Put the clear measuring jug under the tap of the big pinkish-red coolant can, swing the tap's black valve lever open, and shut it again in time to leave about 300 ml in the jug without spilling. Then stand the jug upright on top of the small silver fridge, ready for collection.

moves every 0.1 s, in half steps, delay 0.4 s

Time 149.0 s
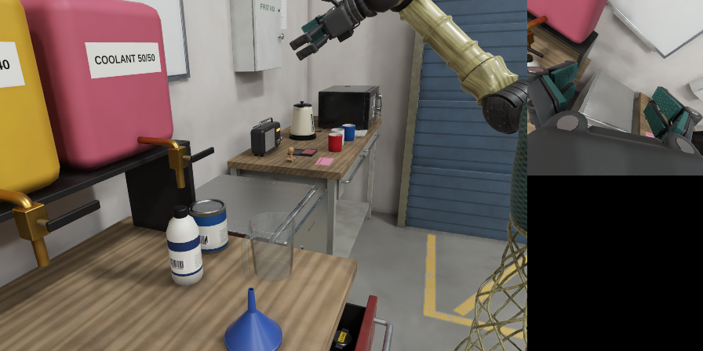C518 R526492509423544546533466588112e618454592

hold
R498506494
R493516489498500501500
R484536477496500499500
R472556464494500500500
R463576452492502500500
R457588445492502500500
R454594442491500498500
R452596442489500499500
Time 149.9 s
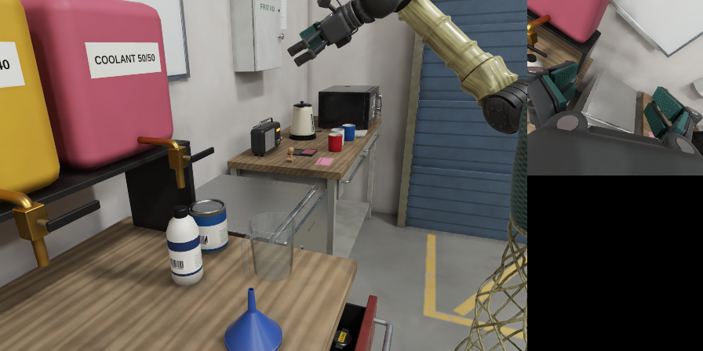C518 R522500505423546545533468589112e613455588

R448596445488500501500
R446594446490500501500
R445594446489500499500
R443594449489498499500
R441594449490498501500e438554454
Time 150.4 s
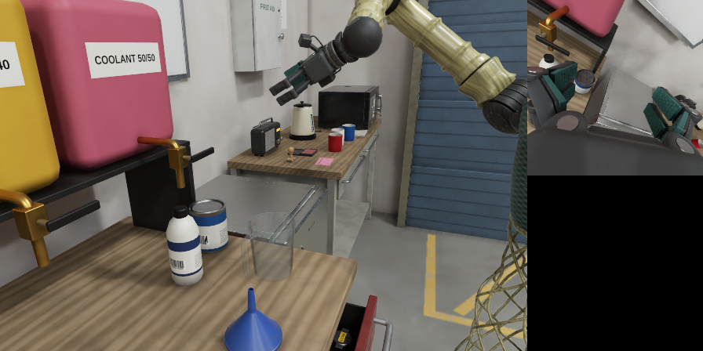C518 R511522491424550543535475590112e599458575

R440592452490500501500
R438592452488500501500
R438590452488498501500
R436588455490498501500
R434590455490500501500
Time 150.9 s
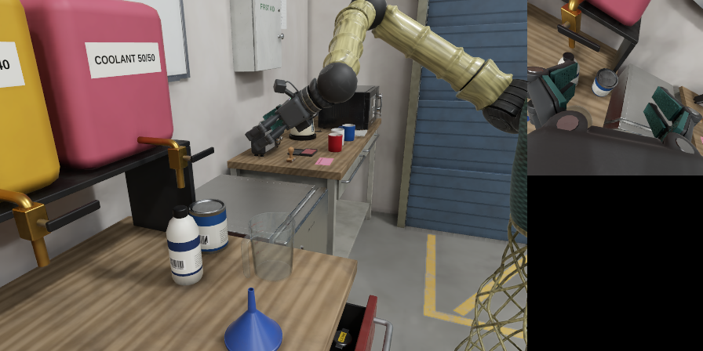C518 R495548478425554538535484592112e582469560

R431590456490500501500
R429590459490500501500
R434580461490498501500
R442570468492498500500
R455554477494498500500
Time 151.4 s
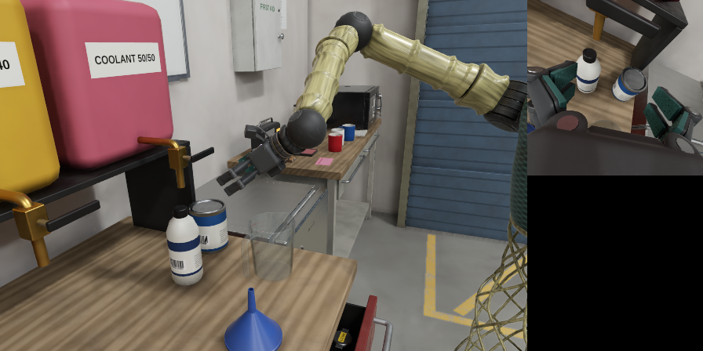C518 R478572465425557534536493593112e568485545

R471534485494500502500
R485514491
R495502497
R500498500500498500500
hold
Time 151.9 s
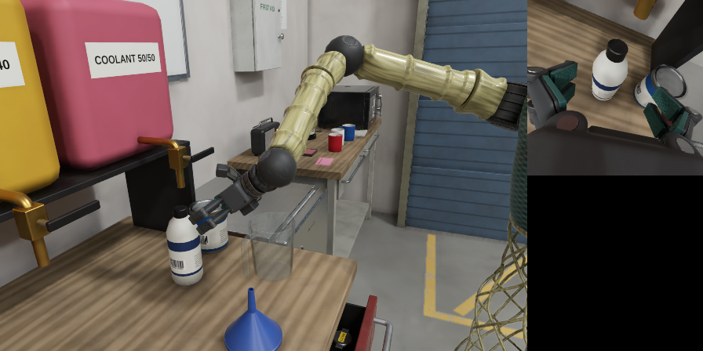C518 R462592457426560530536499593112e559502533

hold
R496502501
R490508503
R481518505
R470530510
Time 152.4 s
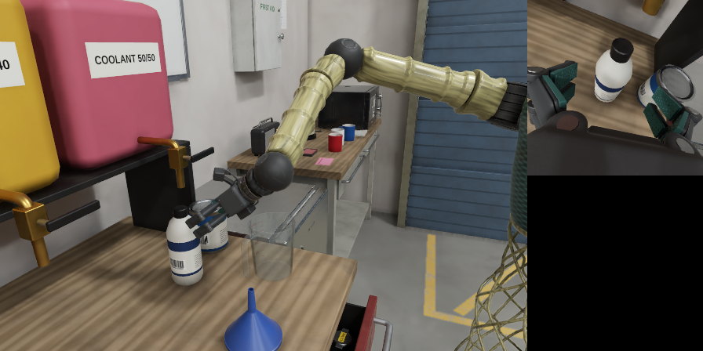C518 R461593456426560529536500593112e558504531

R462536512
R460538513
R462538512
R464536512
R470532510
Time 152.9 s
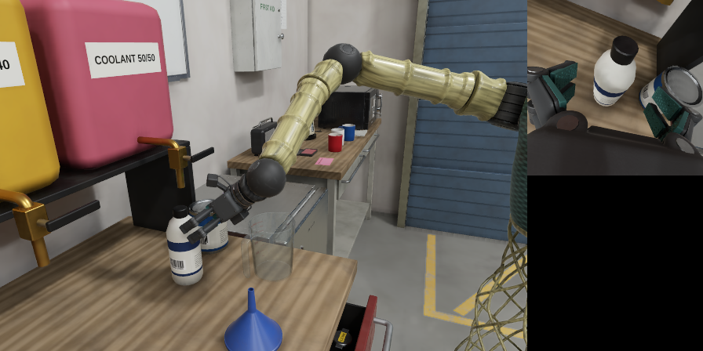C518 R456598458426560529536500593112e557507530

R479522508
R489510505
hold
hold
hold
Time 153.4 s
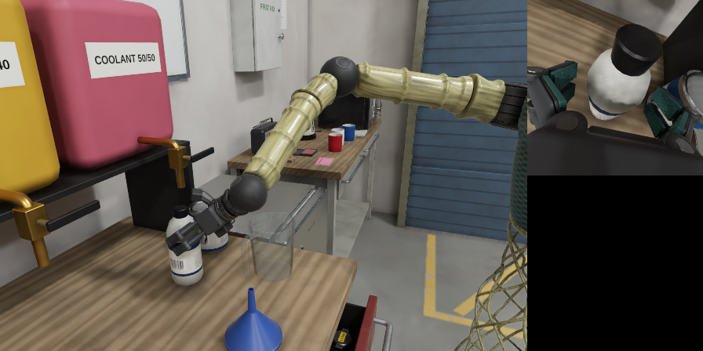C518 R446608461426560529536500593112e555516527

R499500498500500500466
hold
hold
hold
hold
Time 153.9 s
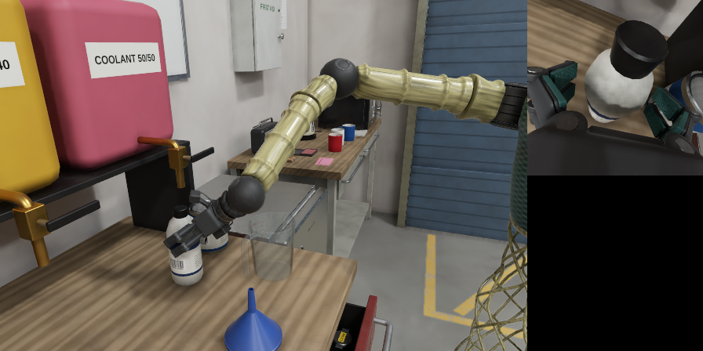C518 R445608461426560529536500593112e555517527

hold
R499490498500500500497
R497480495
R483472474501500502497
R471472452501500502497
R464478433500500500497
R458486426500500500497
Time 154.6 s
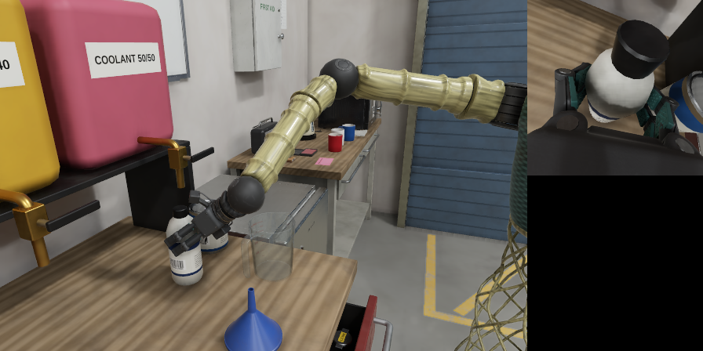C518 R445608461426561529536500593081e555517527

R456492427501500502497
R455494429499500502497
R460500436499500502497
R469510446501498502497
R483516467
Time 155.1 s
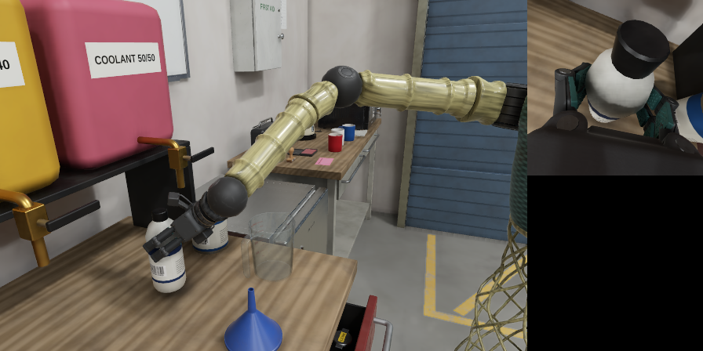C518 R435604447426561529536499593081e554522513

R495514489
R502506499
R502500501
hold
hold
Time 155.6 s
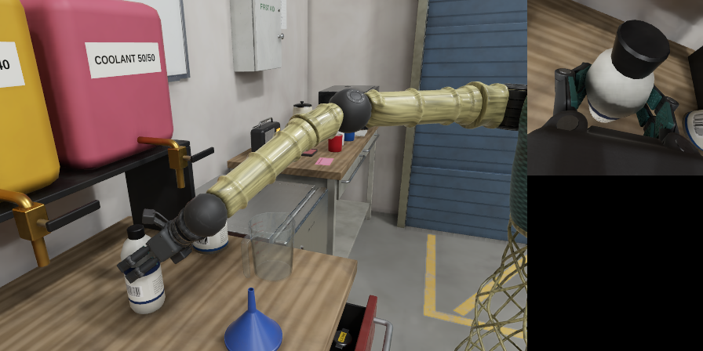C518 R426608434426561529536500593081e555535492

R502496499
hold
R501496498500500500497
hold
R502494499
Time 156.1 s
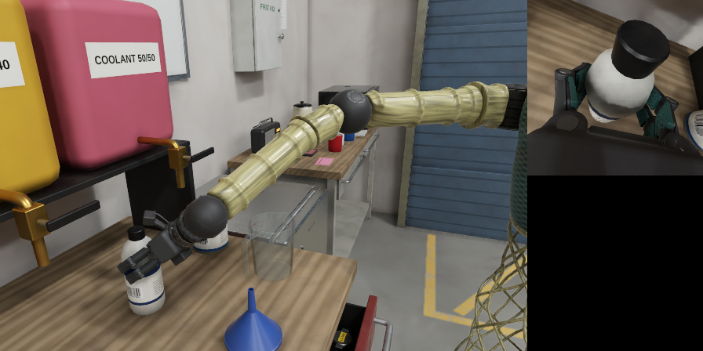C518 R426608434426560529536500593081e555536492

hold
hold
hold
R504494499
hold
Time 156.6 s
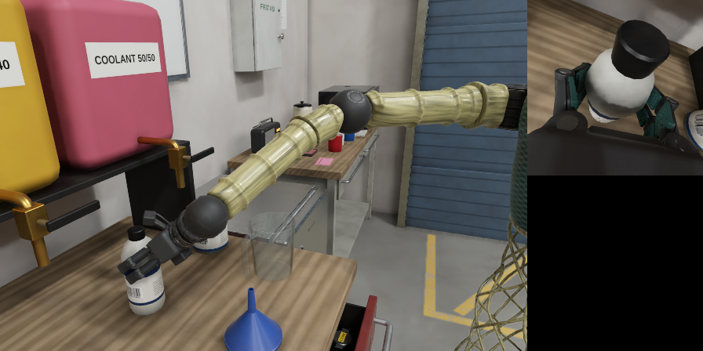C518 R426608434426560529536500593081e555536492

hold
hold
R502498499500500500531
hold
R502500499
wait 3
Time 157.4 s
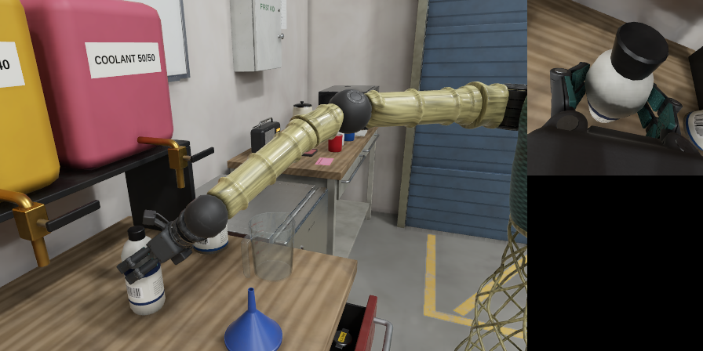C518 R426608434426560529536500593095e555536492

hold
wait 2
R508496498
R519488493
R538470486
R555456479
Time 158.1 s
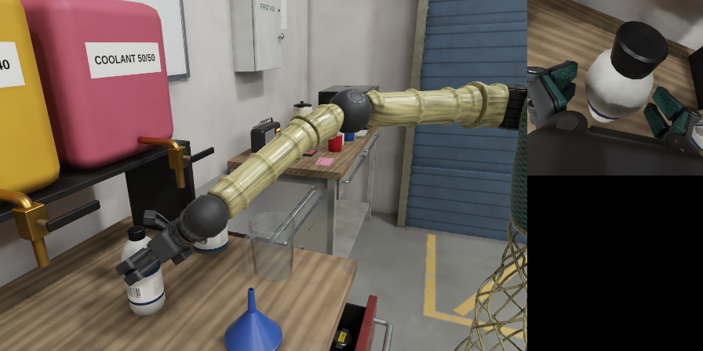C518 R426608434426560529536500593112e555536492

R572444477499498498500
R586440480500494494500
R597440491501486489500
R602448502502480485500
R605456514501476481500
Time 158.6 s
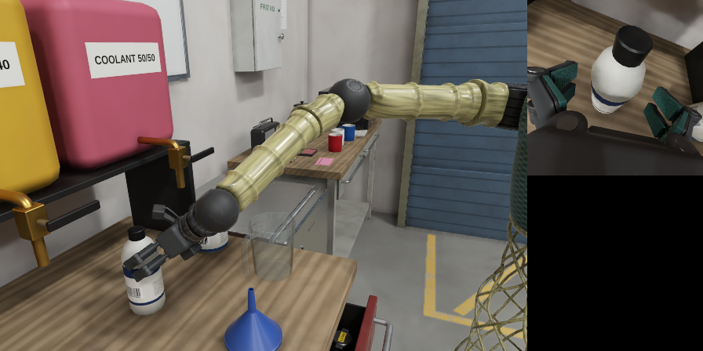C518 R433603431425560529536500593112e555528496

R605466522503474479500
R606476532503474479500
R607486538503474479500
R604492543503474479500
R605498547503474479500
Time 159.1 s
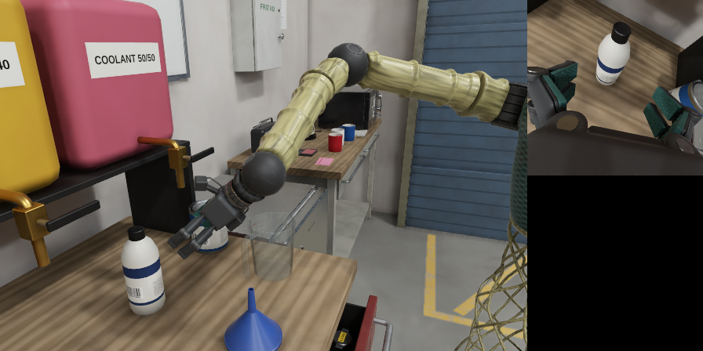C518 R459588430428566519522496598112e557506515

R601502548501476481500
R601504548501476481500
R590504545504478482500
R577506540502482485500
R554504525501488487500
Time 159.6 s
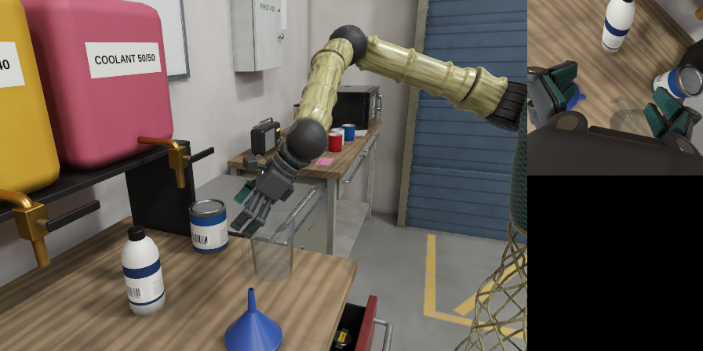C518 R488585440437578504496492600112e563494542

R533504514502492491500
R514502507
hold
hold
hold
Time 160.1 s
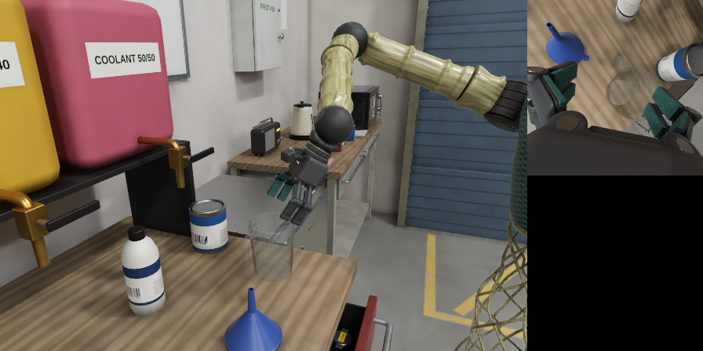C518 R510586452448586494477492597112e570491562

R500500500500500500460
R500500500500500500460
R502500499500500500460
R501500498500500500460
R499498498500500500471
hold
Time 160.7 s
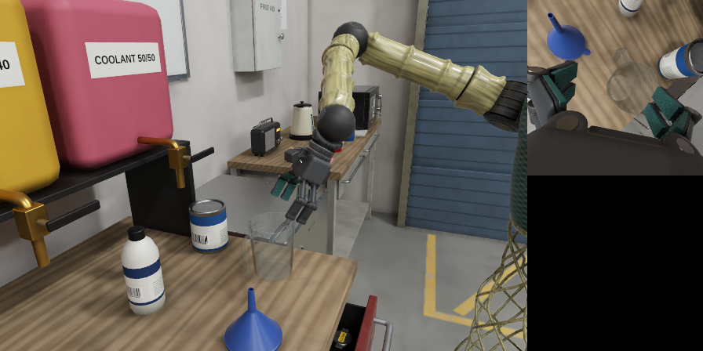C518 R511586452449586494476492597110e570491563

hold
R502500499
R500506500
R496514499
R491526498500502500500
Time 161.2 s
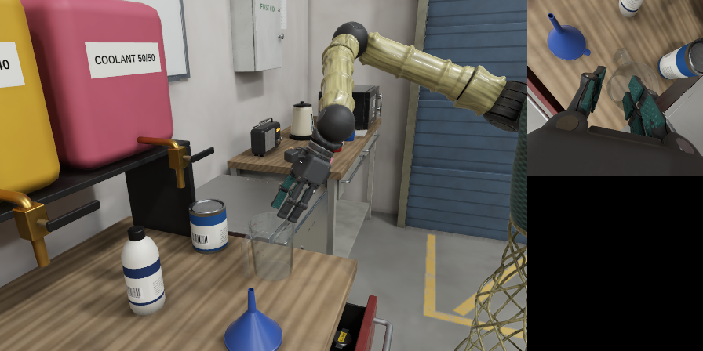C518 R511586452450586494476492597040e570491563

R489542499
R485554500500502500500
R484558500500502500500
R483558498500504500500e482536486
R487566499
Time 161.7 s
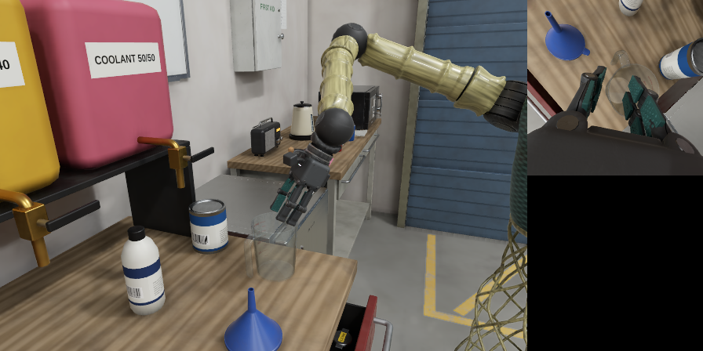C518 R510589452449586495476492597040e569493562

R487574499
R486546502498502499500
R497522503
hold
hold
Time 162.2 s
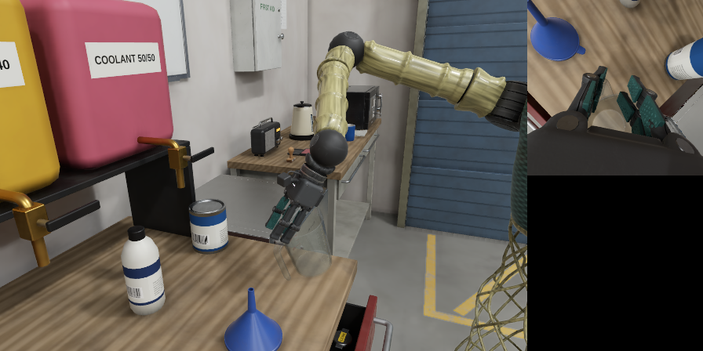C518 R507602452449586496479491597037e565500557

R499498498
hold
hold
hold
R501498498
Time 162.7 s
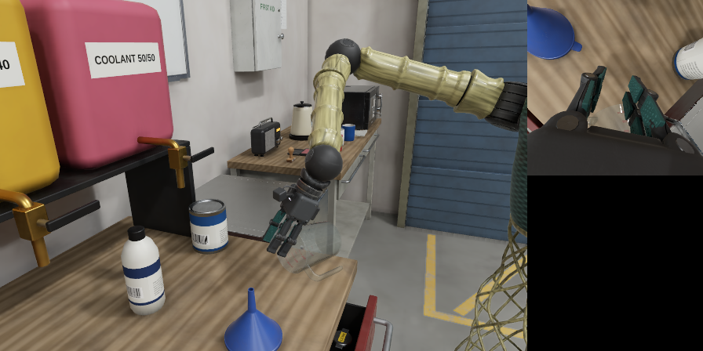C518 R505609452450586496479493598040e564504557

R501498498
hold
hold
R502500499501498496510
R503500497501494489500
